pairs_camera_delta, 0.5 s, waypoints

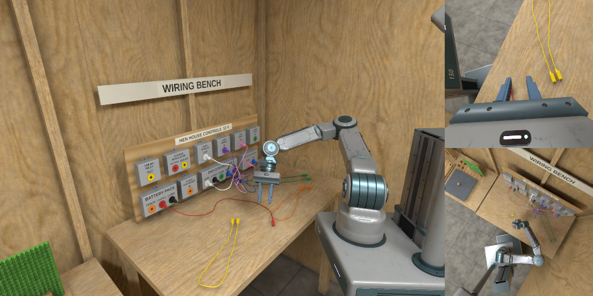R 178 222 1042, -14 96 -25, -95 -6 31, 31. Base. Camera 658, -5 -95 -31

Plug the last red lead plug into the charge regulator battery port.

position x=+42 y=+54 z=+15 rotation rx=-0.9 ry=-10.4 rz=-3.7 | base forward=+0 left=+0 turn_left=+0.0
